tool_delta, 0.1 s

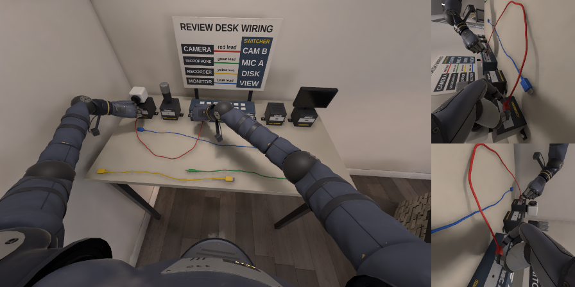R -62 523 573, 7 71 70, -100 4 5, 5, tips 16 32 124, 16 60 126, 7 45 63, -10 43 56, -22 41 51. L -391 524 597, 2 72 70, -100 -1 5, 5, tips 15 -34 124, 15 -62 125, 7 -46 63, -10 -43 56, -22 -42 51. Camera 1429, 0 79 62, 100 0 0

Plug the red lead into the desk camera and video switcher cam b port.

R496496507500500500495t503536482i507463480m500500500r500499500l501499501 L496503507500500500495t504467484i507534483m500500500r500500500l501501501
